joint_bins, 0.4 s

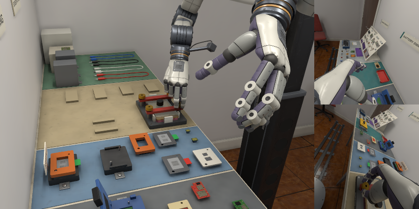R joints 5 31 -59 119 18 -57 3, 293 -2 58, 0 -1 -100, 49 87 -1, 15, tips 13 32 124, 24 61 125, 5 63 125, -10 43 56, -22 42 51. L joints -20 64 8 138 14 -88 142, 447 428 306, 70 -12 -70, -3 -99 13, 96, tips 15 12 123, 21 -106 124, 4 -106 125, -13 -107 122, -28 -104 102. Torso joints 901. Base. Camera 675 749 480, -33 -83 -46, -93 36 3

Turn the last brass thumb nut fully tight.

100 110 143 132 75 115 172 2 128 128 128 128 128 128 129 128 127 128 128 128 128 128 128 129 128 127 128 128 127 128 255 128 128 128 128 128 128 128 128 128 128 128 128 128 128 128 128 128 128 128
